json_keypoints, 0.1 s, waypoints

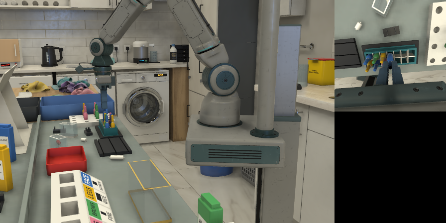R 503 -53 113, 0 0 -100, 40 -92 0, 7. Base. Camera 110 1258 381, 11 -97 -21, -99 -11 -1
{"arm": {"points": [503.1, -52.1, 233.2, 497.9, -40.1, 113.1, 508.9, -65.1, 113.3]}, "base": [0.0, 0.0, 0.000]}

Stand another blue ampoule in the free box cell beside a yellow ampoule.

{"arm": {"points": [503.6, -51.7, 220.4, 498.5, -41.3, 100.3, 508.3, -63.9, 100.4]}, "base": [-0.1, 0.0, -0.001]}
